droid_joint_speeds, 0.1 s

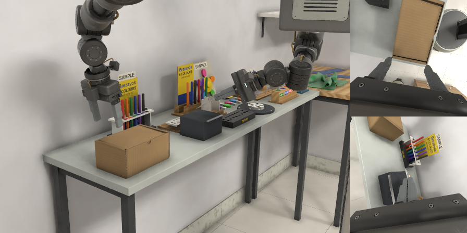R joints 9 41 -92 121 73 -31 -64, 380 -202 159, 88 18 -43, 46 -13 88, 0. L joints 82 19 -115 66 -55 14 34, 592 185 165, -6 -20 -98, -96 28 0, 81. Torso joints 890. Base. Camera -23 1189 537, 36 -88 -30, -93 -38 0

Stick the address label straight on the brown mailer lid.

[0.06, -0.59, 0.39, -0.12, -0.16, -0.47, -0.36, 1.00, 0.00, 0.00, 0.00, 0.00, 0.00, 0.00, 0.00, 0.26, 0.003, 0.000, 0.000, 0.00]
